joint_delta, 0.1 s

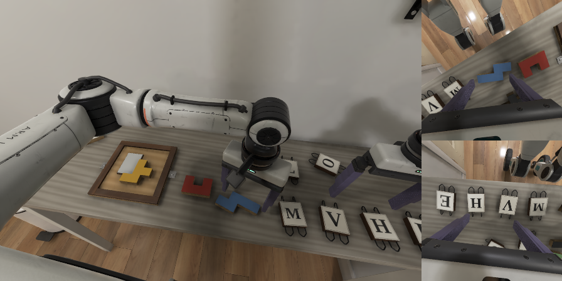R joints 101 63 -108 110 -88 81 -134, 427 -308 833, 0 0 -100, 0 100 0, 128. L joints 80 10 -88 100 80 -92 73, 376 -21 810, 0 1 -100, 29 96 1, 101. Torso joints 292. Base. Camera 147 18 1260, 66 15 -74, 23 -97 0

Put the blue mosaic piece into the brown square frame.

R500500500500500500499500 L492496495495490509496500 B500500500
